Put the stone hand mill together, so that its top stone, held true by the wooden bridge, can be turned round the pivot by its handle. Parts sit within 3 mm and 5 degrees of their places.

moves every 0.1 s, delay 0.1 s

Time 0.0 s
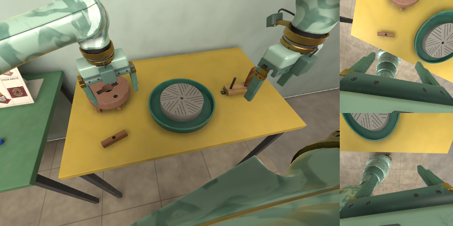C554 R564578322500600500589500545110e615494278 L460587327500600500589500545110e412537273 E473554

hold
B501500500
B503500499
R500500500 L500500500 B507501497
B510501496
B513501495
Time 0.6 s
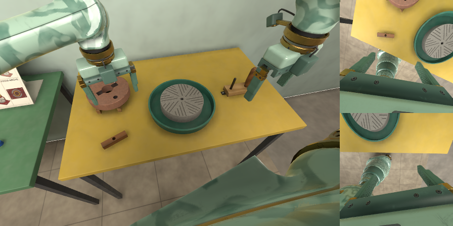C554 R563578322499600500589500545110e615494278 L460587327500600500589500545110e412537273 E473554

B516501494
B520502493
B522502492
B524502491
B526502490
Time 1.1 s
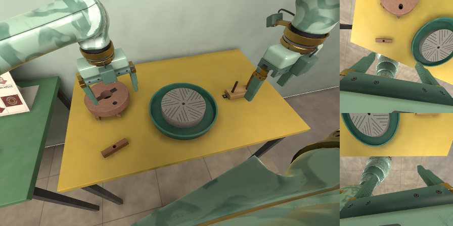C554 R564578322500600500589500545110e615494278 L460588327500600500589500545110e413537272 E473554

B528503490
B530503489
B531503489
B531502489
B531502489
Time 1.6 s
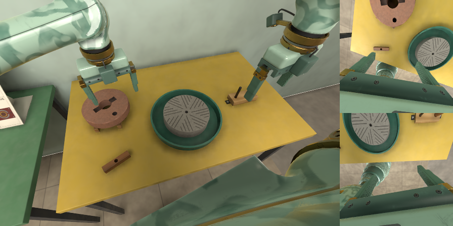C554 R564578322500600500589500545110e615494277 L460588327500600500589500545110e413537271 E473554

B531503488
B531503488
B530502489
B528502490
B526502491
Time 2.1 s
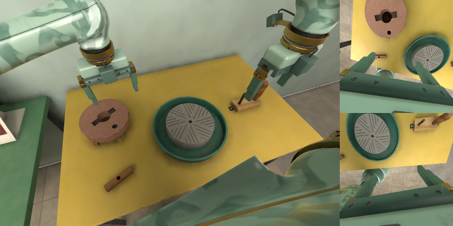C554 R564578322500600500589500545110e615494278 L460588327500600500589500545110e413537273 E473554

B524502491
B521502492
B519502493
B516502494
B513501495
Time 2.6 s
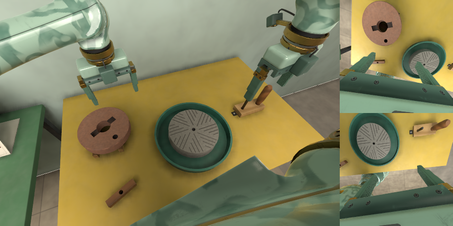C554 R564578322500600500589500545110e615494278 L460588327500600500589500545110e413537272 E473554

B510501497
B506501498
R500499499
hold
hold
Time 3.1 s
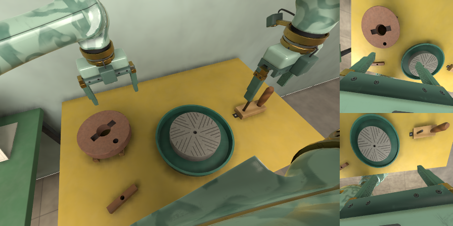C554 R564578322500600500589500545110e615494278 L460587327500600500589500545110e412537273 E473554

hold
hold
hold
hold
R500500501
R501501509501503500500e502505505
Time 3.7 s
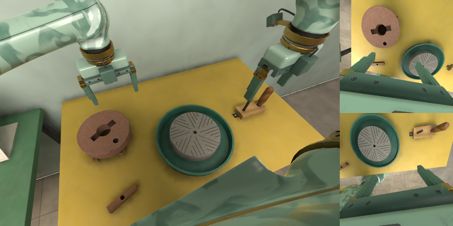C554 R564578322500600500589500545110e615494279 L460587327500600500589500545110e412537273 E473554

R503502523502508501500e505514513
R505505540504515502500e508525521
R510510553504522502500e509536528
R517518559503528502500e509546530
R525526559502534502500e508555529
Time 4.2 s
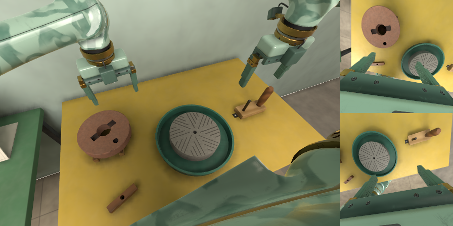C554 R566580337498600505597501526110e617504287 L460588327500600500589500545110e412537273 E473554

R532535552501538502500e507558523
R537541541499539501500e505556516
R537543527497536500500e502550511
R532539515496530499500
R523528506497521498500
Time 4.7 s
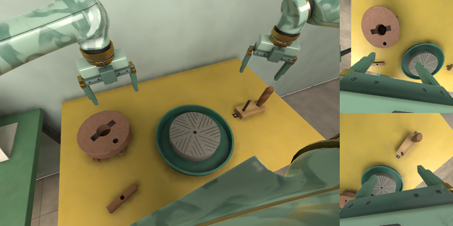C554 R582599360498600503593503463110e620532297 L460588327500600500589500545110e412537273 E473554

R512514501498511499500
R504504500
hold
hold
R500508500501500499460 L492508499500502500482
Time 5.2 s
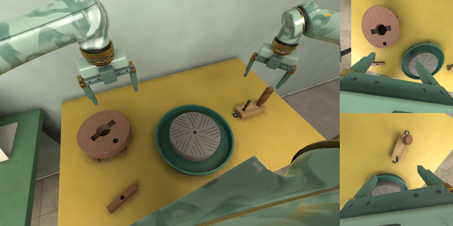C554 R589607362499600500583500445110e620539298 L460587327500600500589500545110e412537273 E473554

R500518500501500499460 L482516499500504500500
R499527499500500500460 L471525499500506500500
R499529500500500500476 L465530499500507500500
R500526500 L462534498500508500500
R500518500 L462535498500508500500
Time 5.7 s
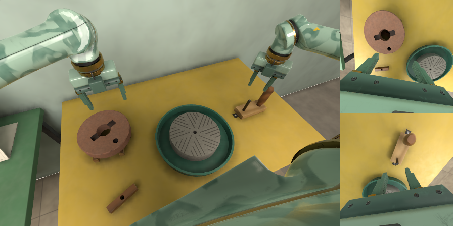C554 R589616362500600500583500445046e620547298 L450597327500600500592500538092e406544269 E473554

R501510500 L462535498500508500500
L462534499500508500500
L461534499500509501500
L461534498500508501500
L463534498501508500500
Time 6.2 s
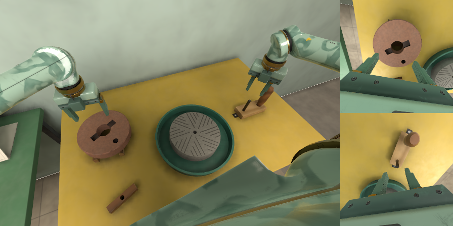C554 R589622362500600500584500445046e619551298 L427617327500600499598500522092e398559261 E473554

L465531499501507500500
L472525499500506500500
L481517499500504501500
L491508499501502501500
R500499499 L497503499
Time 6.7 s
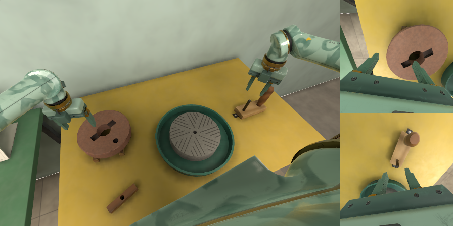C554 R589622362500600500584500445046e619551298 L414630326500600499599500512092e397565257 E473554

hold
L500499500500500500500
hold
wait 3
R500509499
R501519499
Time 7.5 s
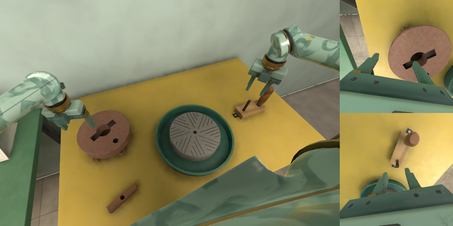C554 R589622362500600500584500445046e619551298 L413631326500600500599500512092e396565257 E473554

R502527498
R502528499500500500500
R501527498
R500523499
R500520499e495518498
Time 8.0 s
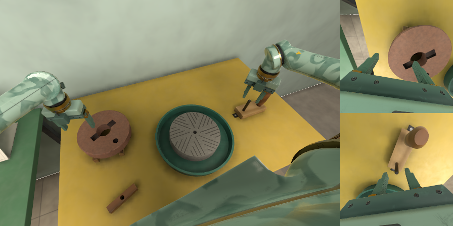C554 R589636361500600500584500445046e617561297 L413631326500600500599500512092e396565257 E473554

R500517500e495516498
R500511500
R500503500500500500500
hold
R500499499500500500460
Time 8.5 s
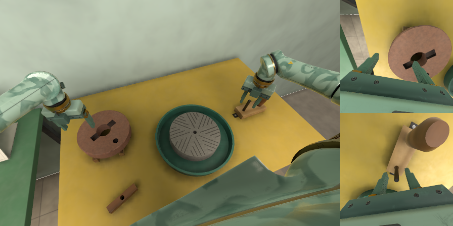C554 R589642361500600499584500445046e615565297 L413630326500600500599500512092e396565257 E473554

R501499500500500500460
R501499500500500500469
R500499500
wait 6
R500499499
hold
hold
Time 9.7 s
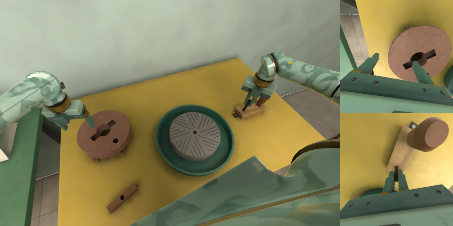C554 R589641361500600499584500445011e615565297 L413630326500600500599500512092e396565257 E473554

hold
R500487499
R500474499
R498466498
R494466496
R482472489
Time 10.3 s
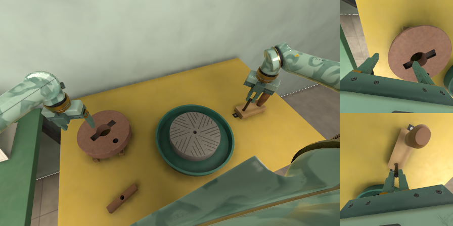C554 R589631361500600500584500445013e618556297 L413630326500600500599500512092e396565257 E473554

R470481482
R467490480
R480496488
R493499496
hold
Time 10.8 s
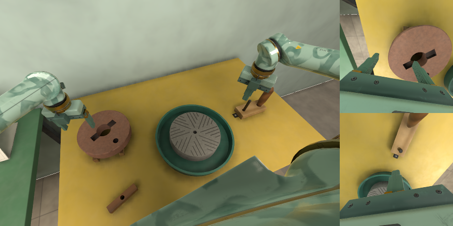C554 R577624355500600500583500445000e619553297 L413631326500600500599500512092e397565257 E473554

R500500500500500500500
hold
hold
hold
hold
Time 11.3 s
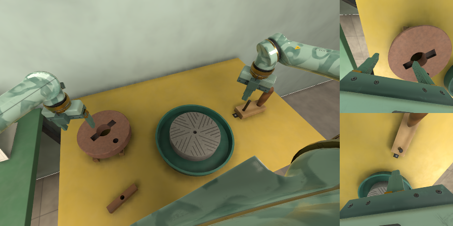C554 R577624355500600500583500445000e619553297 L413630326500600500599500512092e396565257 E473554

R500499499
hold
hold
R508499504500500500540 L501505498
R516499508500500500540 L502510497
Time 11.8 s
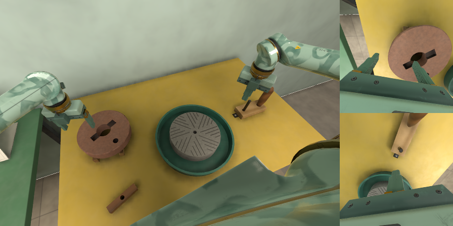C554 R577624355500600500584500445000e619552297 L413631326500600500599500512092e396565257 E473554

R523498513500500500533 L502508497
R525499514
R521501511
R514504507
R507503503501500500500
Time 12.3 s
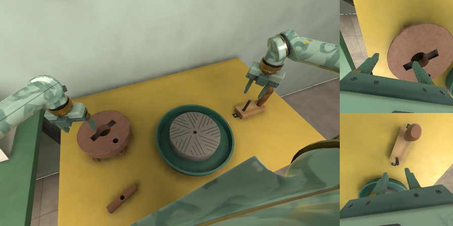C554 R588624360500600499583500445046e619551297 L413633326500600500599500512092e397567256 E473554

hold
hold
hold
hold
R500511500
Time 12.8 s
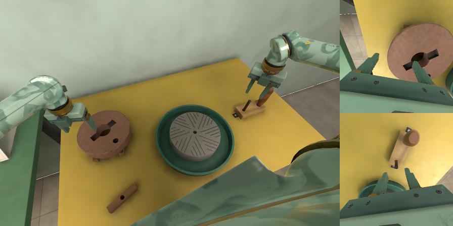C554 R589625361500600500584500445046e619551297 L413633326500600500599500512092e397567256 E473554

R500523500500500501500
R500529500
R500527501
R500525500500500500500
R500520500
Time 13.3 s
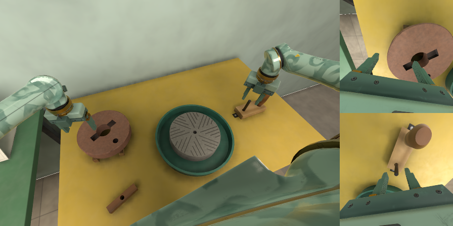C554 R589637361499600500584501445046e617559297 L413633326500600500599500512092e397567256 E473554

R500512500
hold
R500500499
R500499499500500500460
R500499500500500500460
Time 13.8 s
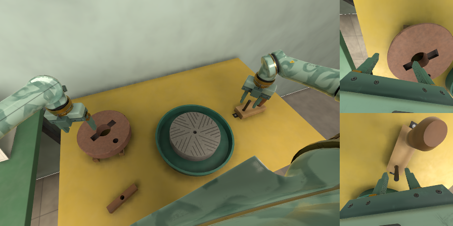C554 R589641361499600500584501445046e616563297 L413633326500600500599500512092e397566256 E473554

R500499500500500500460
hold
R500500499
hold
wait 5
R500489499e502496499
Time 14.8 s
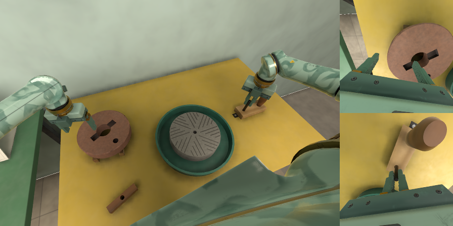C554 R589641361499600500584501445011e616563297 L413633326500600500599500512092e397567256 E473554

R500476499
R499467499
R494465496 L500500499
R482471489
R470480482
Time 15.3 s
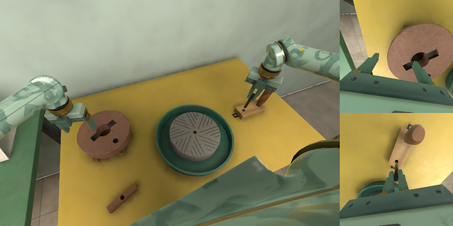C554 R588628360499600500583501445011e619555297 L413634326500600500599500512092e397567256 E473554

R460489476
R454493473499500500500
R452495472e493521503
R452495473500500500500e490525505
R453496473e486526508
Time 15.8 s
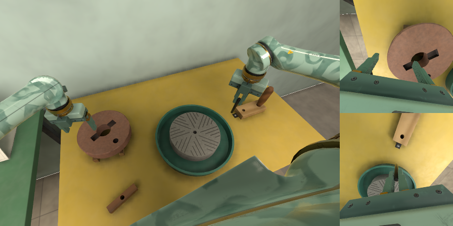C554 R565623347500600500583500445011e618555298 L413634326500600500599500512092e397567256 E473554

R453497472e483527510
R452498472
R452498473500500500500
R453499473e472515521
R456499474e472507523
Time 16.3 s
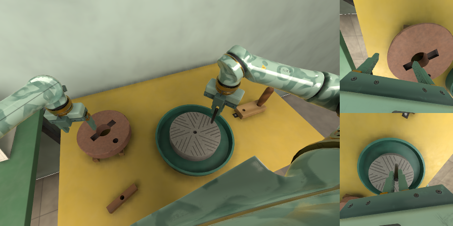C554 R538621332500600501583500445011e605570306 L413633325500600500599500512092e397566256 E473554

R464499479499500500500e476503520
R475499485e481502514
R487500492e490501507
hold
hold
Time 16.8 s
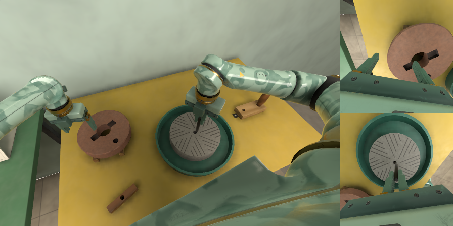C554 R526621326500600500584500445011e597571312 L413634326500600500599500512092e397567256 E473554

hold
R499507503500500501500e501499500
R498514506e501500500
R499516505500500501500e500502499
R499515502
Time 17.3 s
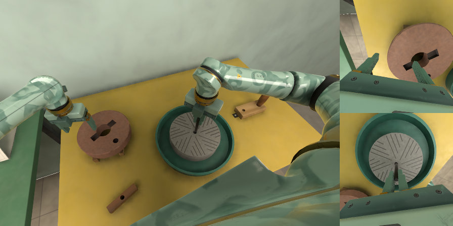C554 R525625327499600500584500445011e597571312 L413633325500600500599500512092e397567256 E473554

R500515500
R500515499
R500515500
R500513500
R500508500
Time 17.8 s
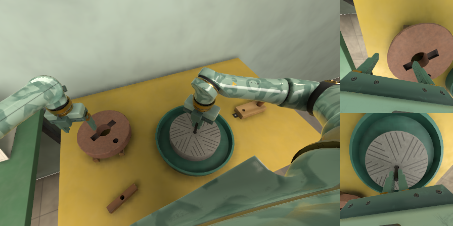C554 R525634327499600499584501445011e597575311 L413633325500600500599500512092e397567256 E473554

hold
hold
R500501500500500500525
hold
hold
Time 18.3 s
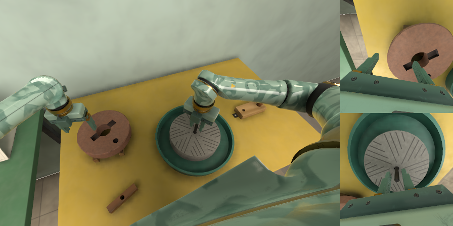C554 R525635327499600499584500445036e597575311 L413633325500600500599500512092e397567256 E473554

hold
R500497500
R500488500
R499476500500500501540
R495469499500499500540
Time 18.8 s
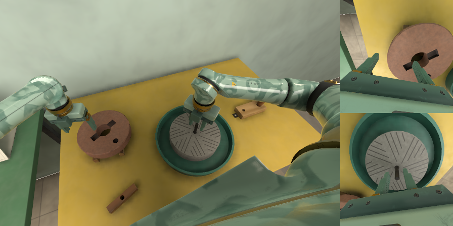C554 R525631327499600500584501445036e597574311 L413633325500600500599500512092e397567256 E473554

R488469499500497500540
R472482501500493500517e474495520
R456496502500489500500e459496526
R446504502500486500500e449496528
R444506502500486500500e446495524
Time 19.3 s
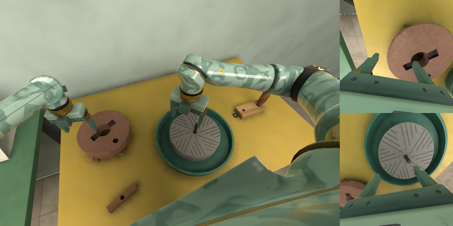C554 R511622328499600500590501456092e587570320 L413633326500600500599500512092e397567256 E473554

R445507502500486500500e446496519
R445508503500485500500e445497513
R445509503500485501500e445495509
R444508503500485501500
R444508502501485501500
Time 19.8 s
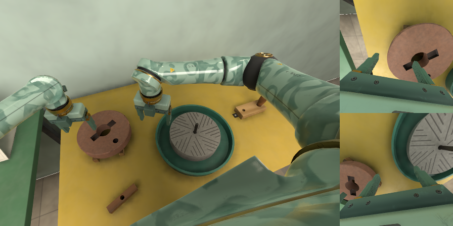C554 R482627330500600499598500481092e558567329 L413633325500600500599500512092e397567256 E473554

R444509502501486501500
R445509502500486501500
R447508502500486501500
R457506501500489501500
R470505500501492501500
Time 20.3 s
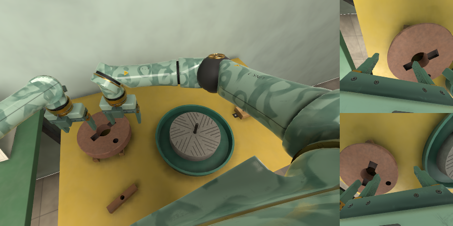C554 R453631331501600500600499508092e524565324 L413633325500600500599500512092e397567256 E473554

R485503500
hold
R500500500500500501500
hold
hold
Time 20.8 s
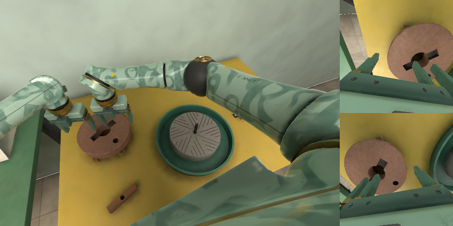C554 R449632331500600500599500512092e520565322 L413633325500600500599500512092e397567256 E473554

R499509497500500500497 L504507501500500500497
R498519496501500501500 L508514503501500500500
R499524496e498517491 L507518502
R500523497 L503518501
R500523498 L501519500
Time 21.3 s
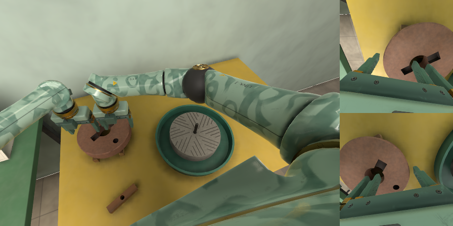C554 R448640330500600501599500512089e520569320 L415639326500600500599500512089e399569257 E473554

R500522499 L500519500
R500520500 L501517500
R500517500500500500460 L501515500500500500460
R499510500500500500460 L500508499500500500460
R499503500500500500460 L501503499500500500460
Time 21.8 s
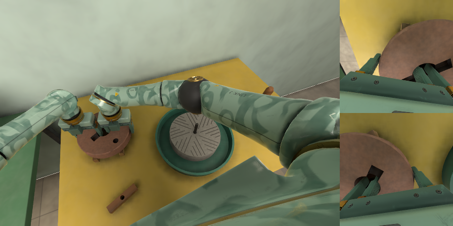C554 R448650330500600501599500512078e517575315 L416648327501600500599499511077e404574258 E473554

R499503500500501500490 L501501500500500500490
R499503500500502500490 L501501500500500500490
R499503500500502500490 L501501500500500500490
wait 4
R499496500 L501495499
R499489500 L501488500
R499476500 L501475500
R500463500 L502463499
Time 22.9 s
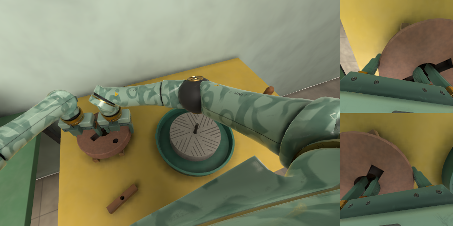C554 R448648329500600500599500513077e519573315 L416647326500600500599500511077e403572257 E473554

R501457499 L502457499
R501459499501501500500e504482511 L503453499
R499459500e503482510 L501453500
R500460500 L502455501501499499500
R501466499 L503462500
